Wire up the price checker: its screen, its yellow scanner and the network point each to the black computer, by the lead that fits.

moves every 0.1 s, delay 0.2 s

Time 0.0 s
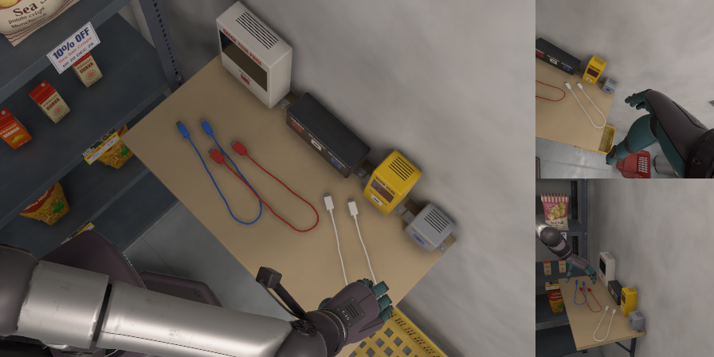C572 R524738271500600500583500556096t515488623i521606624m504606625r487607622l472604602e421659267

hold
Rm500498500
Ri498500500m500481499r500489501l500498501
Ri496500500m500456485r500458494l502476507
Ri495500500m502445462r502437467l506446496
Rm502458456r503449447l507439468
Ri498500500m502482468r502476456l505461455
Rr501496479l501489465
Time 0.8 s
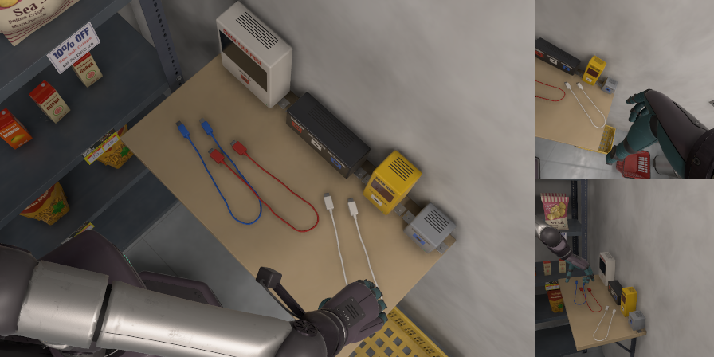C572 R524738271500600500583500556073t515488623i516605624m505548591r489543591l477550598e421659267

Rm500499494l500501483
Rt500501500i500499500m500500496r500501495
R501505504500503499500t500511501i500489501l501500497
R503514511500507498500t500514501i500488501
R507527522500513496500t500515501i500485501r500500499
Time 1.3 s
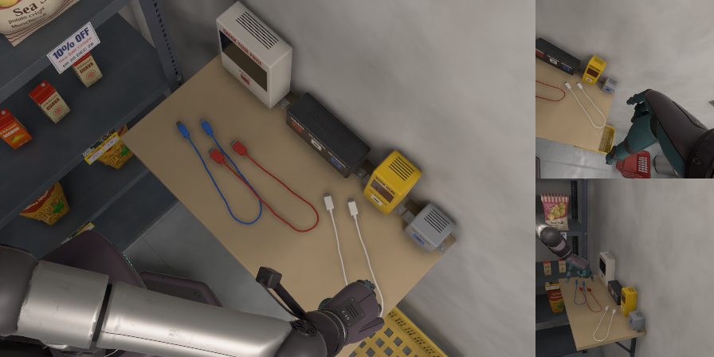C572 R524738271500600500583500556070t515489623i516604624m506544575r490540568l478539561e421659267

R511541533499520495500t500513500i500486500
R512544536499521494500t500513500i500487500
R510539532499519494500t500513500i500488500
R508531527499515495500t500512500i500488500
R507527523499514495500t500510500i500494500
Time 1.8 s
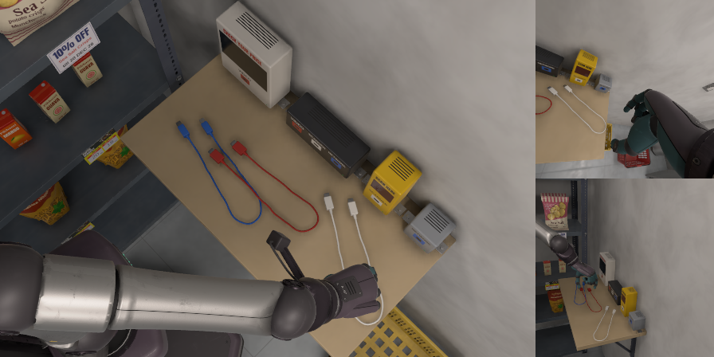C572 R528753283506600498594495534034t515513624i516579625m506544575r490540566l479539560e424659268

R507526522499513496500t500507500i499495500
R508529526500513496500t500502500i499497500
R510534530502514497500t500501500i500497500e525509546
R512537533504513497500t501513497i502486497m500500498r500500498l500500498e527514556
R512536532509509499500t500506499i500494499m500500499r500500499l500500499
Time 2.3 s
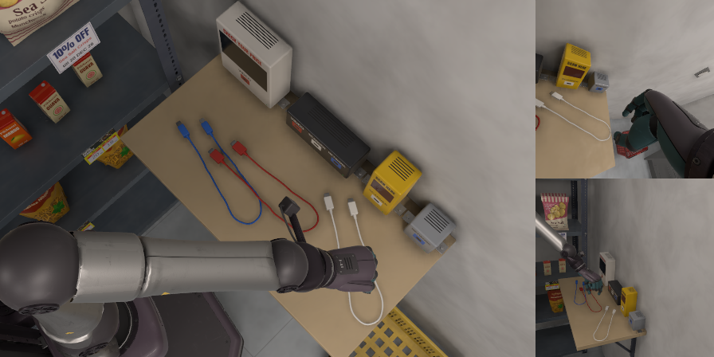C572 R532765293510599496598491515020t515522624i515571625m506544574r490540566l479539560e432661278

R511533529514503501500t500499500i499502500m500500501r500500501
R510531525518500503500m500500501r500500501l500500501
R511530523520498504500
R512530524522496504500e552516463
R512531525524495505500e555522459
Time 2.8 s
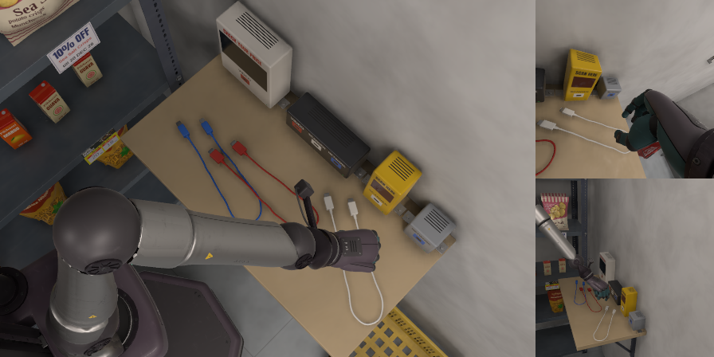C572 R537780306508599513599491507017t515524624i515569625m506544574r490540566l479539560e448666283

R511532526525494506500e557528457
R512538528528493507500
R514545530531492509500
R513545527531492509500
R511537520526492508500
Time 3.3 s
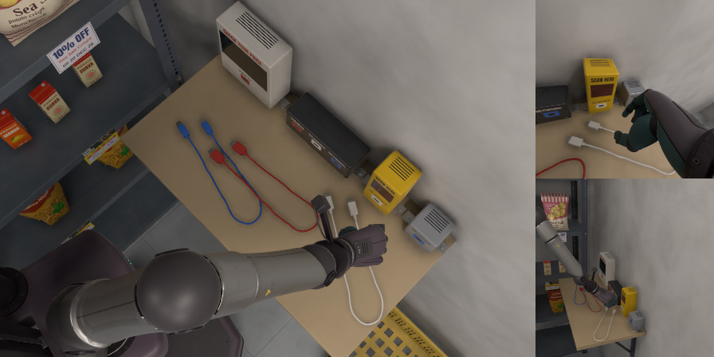C572 R541793318498590543599496513018t515524624i515570625m506544574r490540566l479539560e467675269

R507524511518494505500
hold
R501504501504499501500
hold
R499500500
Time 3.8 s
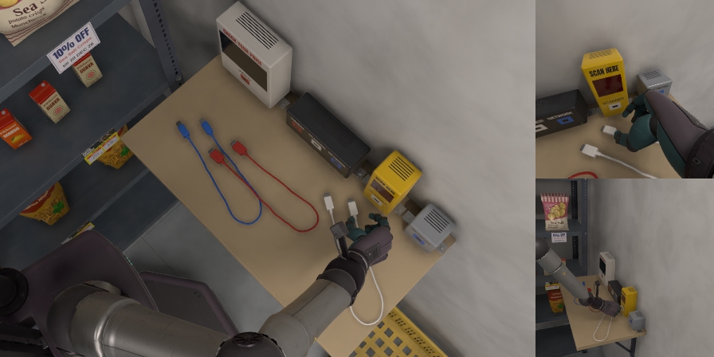C572 R545805326486573566598500521018t515524624i515570625m506544574r490540566l479539560e488699246

hold
R498501501
R497508506t500509499i501492499m500500499r500500499l500500499
R495515512t500501500i500500501m500499500r500500501l501500500
R494521515t501513497i502489497m500500498r500500499l500500499
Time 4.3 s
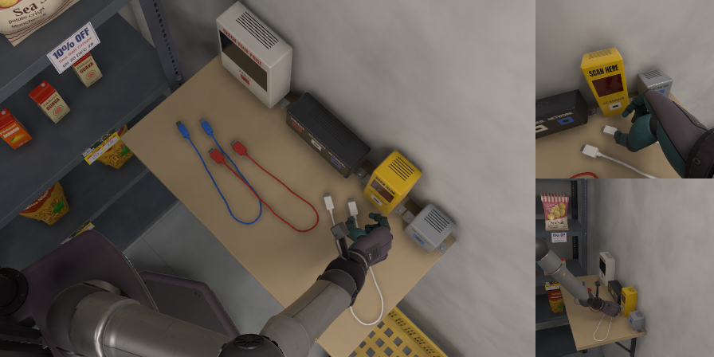C572 R545806326486573567598500521017t515524624i515570625m506544574r490540566l479539560e488700246

R494522516t500497501i500502501m500500501r500500501l500500501
R495520512i499502500
R497516508
R498510503i499502500
Rr500500499
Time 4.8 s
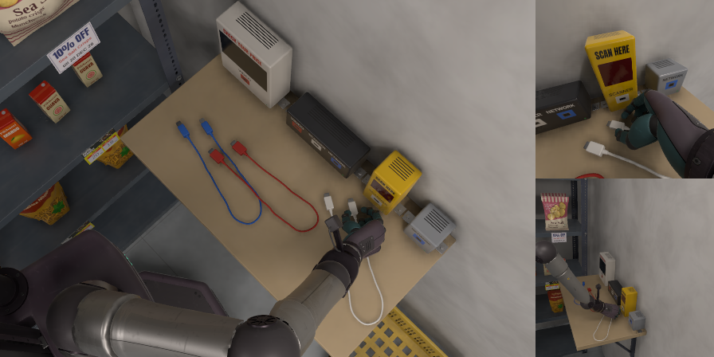C572 R543815332486573567598500521014t515527624i515567625m506543574r490540567l478539560e493705253

Rt498499500
hold
Rt497499500i499501501
hold
R498502501t496499500i499502501
hold
R498501501
Ri499503500
Rt496499499
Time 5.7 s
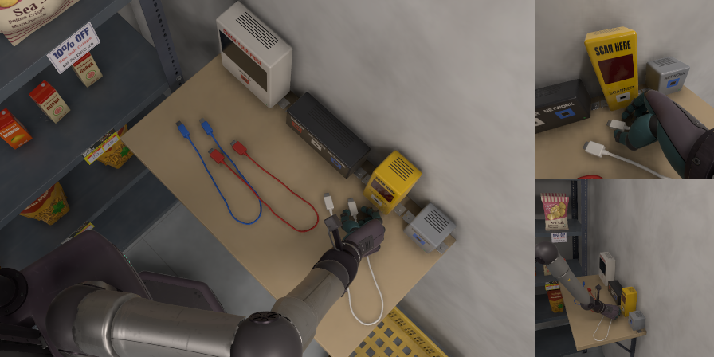C572 R543815332486573567598500521014t516526624i515567626m506543575r490540566l478539560e493705254

Rt496499500i499503500
Rt496499500
R498502499500499500500
hold
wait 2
Rt498504500i500496500
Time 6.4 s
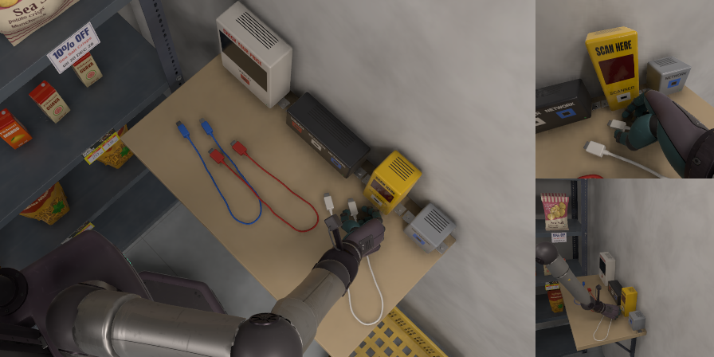C572 R543815332485573567598500522015t515526624i515568625m506544575r490540566l478539560e493706253

Rt499504500i500495500
hold
R498502500t499505500i500494500
Ri500494500
Rt499504500i501494500
Rt499505500i501493500
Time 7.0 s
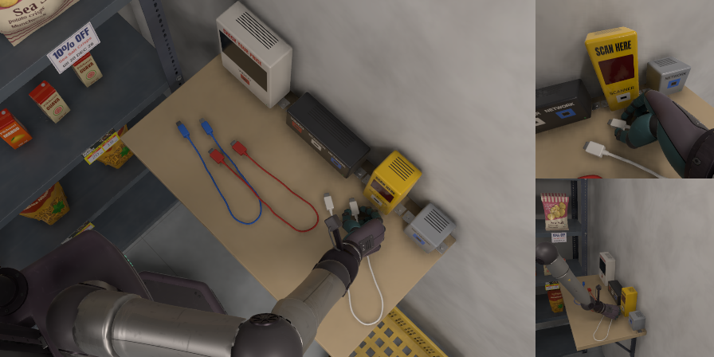C572 R543815332486573567598499522008t516531625i515563626m506543575r490540566l478539560e493706253

Rt499503500i500496500
Rt499507498i501491497m500500499l501500499
Rt500514495i502485494m500500497r500500497l501500497
Rt500520493i503480492
Ri503482493m500500497r500500497l501500497
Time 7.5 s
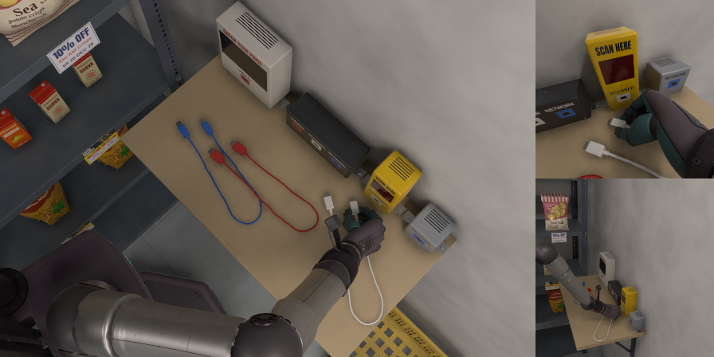C572 R543815332486573567598500522005t516532625i516560626m506544574r490540566l479539560e493706253

R498499499t500520493i503481493m500500497r500500497l501500497
R497491499499501500500m500500497
R495481496500504500500m500500497r500500497l500500498
R489469490500512500500t501517495i503483494m500500497r500500497l500500498
R484464483500520500500t501511497i502488496m500500497l500500498
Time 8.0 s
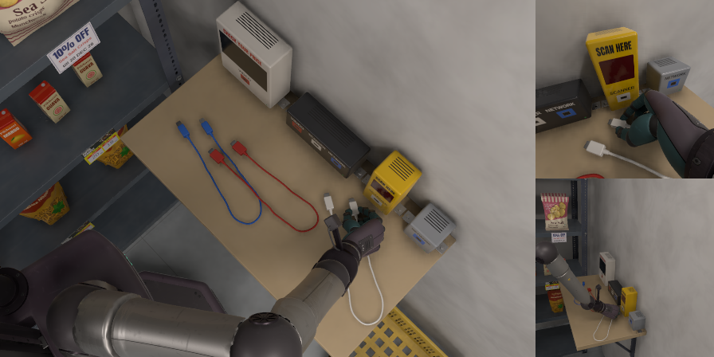C572 R543814332486573567598500521003t515533624i516559626m506544569r490540561l479539555e493705253

R483469483500527500500t501509498i501490497m500500497r500501498l500501498
R487479485500532500500t502511497i502488496m500500497l500501498
R493489489500534500500t502514496i502487496m500500497r500501499
R498495492499535500500t502516495i503485495r499501499l500501499
R500498495499535500500t502518494i503483494m500501498
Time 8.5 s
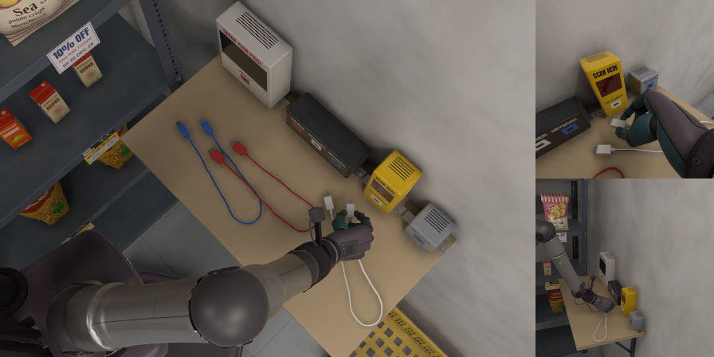C572 R538802326511573568599500484004t516532625i516559626m506544564r490541558l479540552e480685271

R501500498499534500500t502519493i503481492r499501499l500501499
R504505502500532500500t502519493i503480492r500501499
R507509506500529500500r500502499
R509513508500523500500
R508512509500517500500
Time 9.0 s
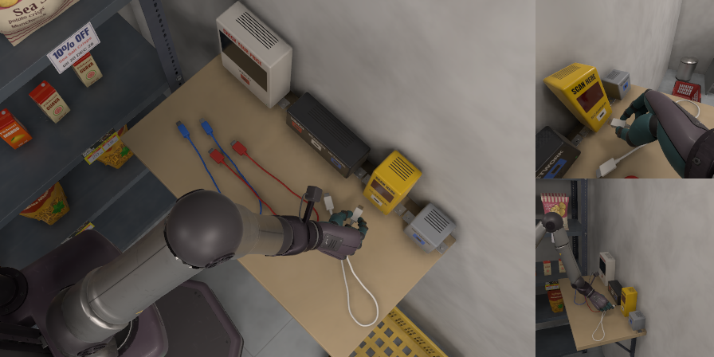C572 R540802325538573557583500444004t516533624i516559626m506545563r490542556l478542551e473683290

R505509506500510500500t502516495i502483494
R502504503500505500500t502511497i501489496
Rt502509498i501491497
hold
Rt501510497
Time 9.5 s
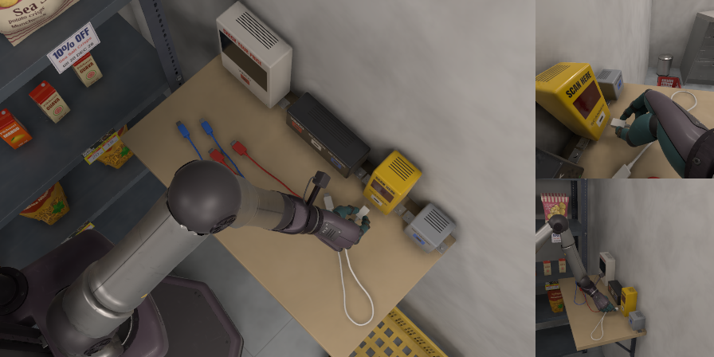C572 R543806327548573548570500429005t516532625i516559626m506545563r490543556l478542551e472688303

hold
hold
hold
R499499498
hold
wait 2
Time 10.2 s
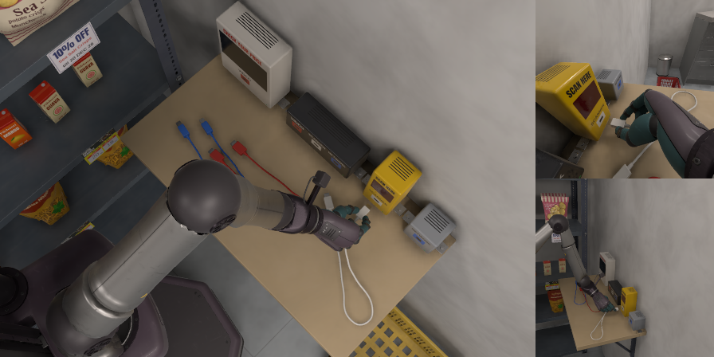C572 R543806327548573548570500429005t516533625i516560626m506545563r490543556l478542551e472688303

R500499500
R503500502500501500500t501511497i501489496
R506501505500503500500i501488496
R507502507
R507501507500502500500
R506501506
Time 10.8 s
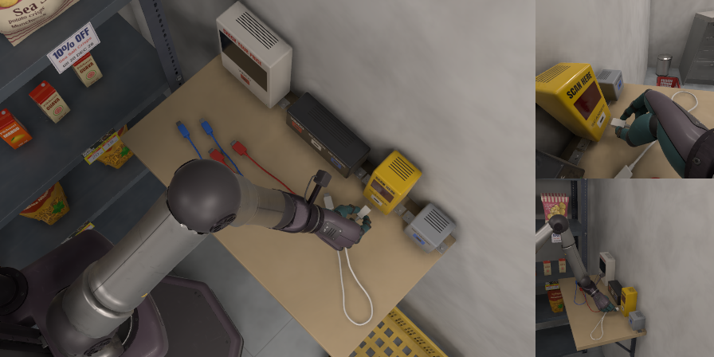C572 R545806328549573547569500428005t516533625i516560626m506545563r490543556l478542551e472689304

R506500505500501500500
R505499504
R505499504
hold
Rt502514496i502486496
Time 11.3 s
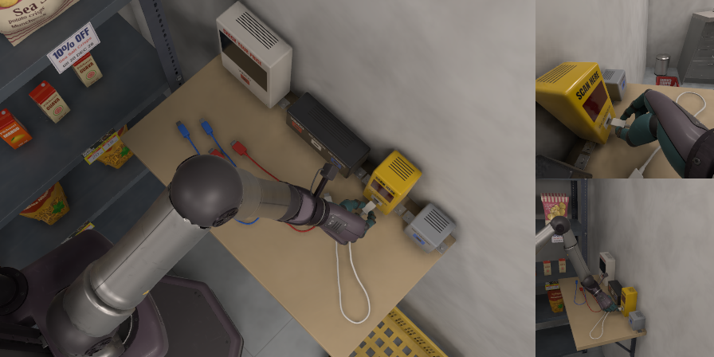C572 R547807331550573546568500426005t516533625i516560626m506545563r490543556l478542551e473690305

Rt504516495i503484494
Rt504518494i503481493
Rt505520493i504479492
Rt504522492i504478491
R501499502t505527489i505473488
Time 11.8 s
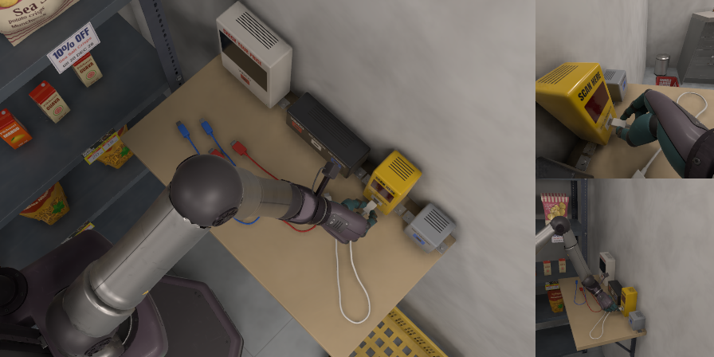C572 R548807331550573546568500426004t515533624i516559626m506545563r490543556l478542551e473691306

R502498504501501500500t505528488i505472486
R502498506501502500500
R503498507500503500500
R503498508500503499500
R504498508500503499500
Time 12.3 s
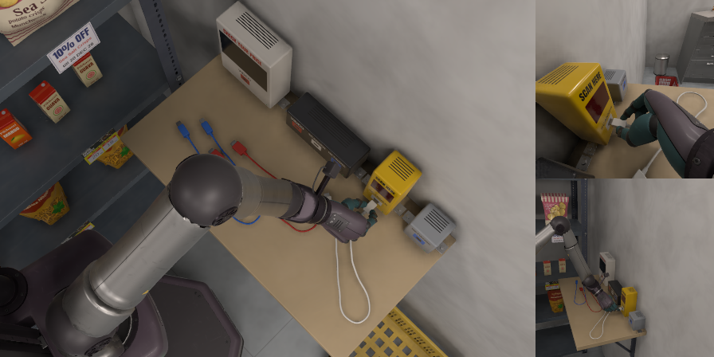C572 R548807332550573546567501426003t515534624i516559626m506545563r490543556l478542551e472691306

R504499509501503499500
R505499508
hold
hold
R504500507t509526489i506471487
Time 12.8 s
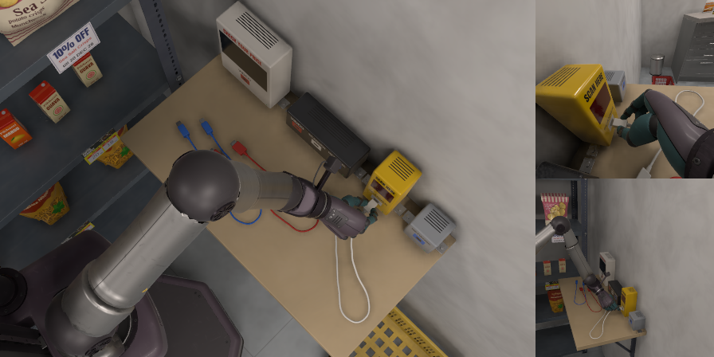C572 R548806332553573543563500422003t513535624i515560626m506545563r490543556l478542551e472691308

hold
Rt505526489i506470486
hold
R504500507501499499500t505528488i506468485
R503501506504499496500t507529487i507467484
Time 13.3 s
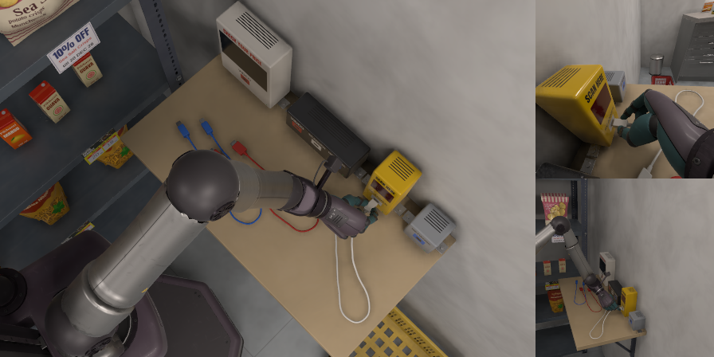C572 R548806333553573543563500422002t513535623i515561626m506545563r490543556l478542551e472691308

R502501506508499492500i507466483
R501502506511499489500
R501502508512499488500
R501502509513499487500
R501501510512499487500
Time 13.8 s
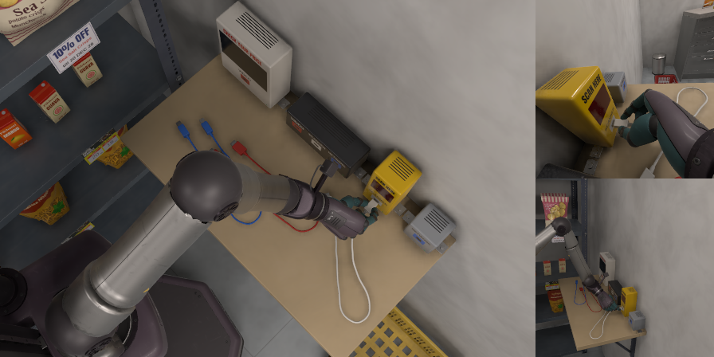C572 R548806333558567547562501422002t511536623i515561626m506545563r490543556l478542551e473693308

R504500509509499491500
R506499508
R506497508503499497500
R505497509
R505499510
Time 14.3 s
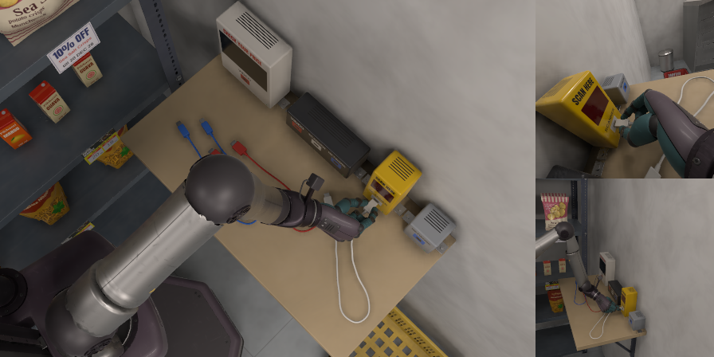C572 R548806333566552554562503422001t510537623i515561626m506545563r490543556l478542551e477698309

R504501510
R504502510
hold
R504499509
R505496510
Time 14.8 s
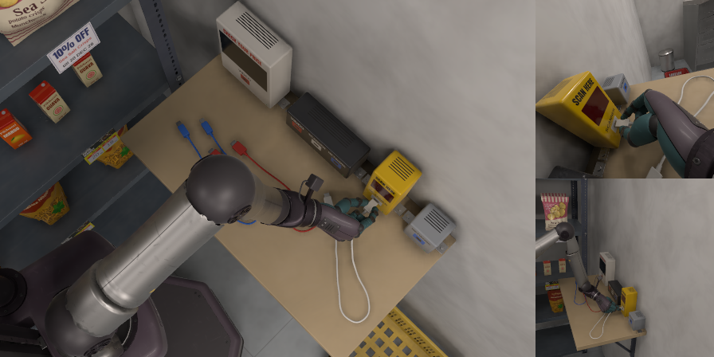C572 R549806333567551554562503422001t510537623i515561626m506545563r490543556l478542551e477699309

hold
hold
R505499510
R505502509
hold
